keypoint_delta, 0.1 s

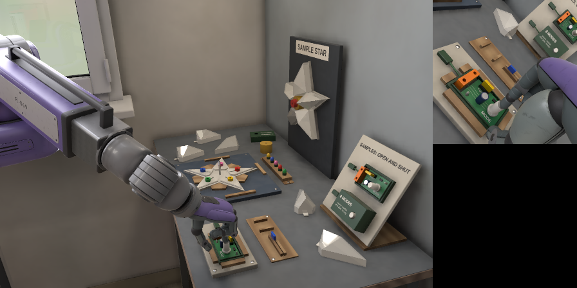R -27 478 624, 4 100 3, 86 -5 50, 11, tips 15 26 122, 15 68 122, 6 36 87, -8 32 78, -18 32 70. Base. Camera 542, -2 38 92, 100 6 0

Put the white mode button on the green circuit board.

R501491500494501497502501502t500500500i500501501m500500499r500500499l501500500 B500500500
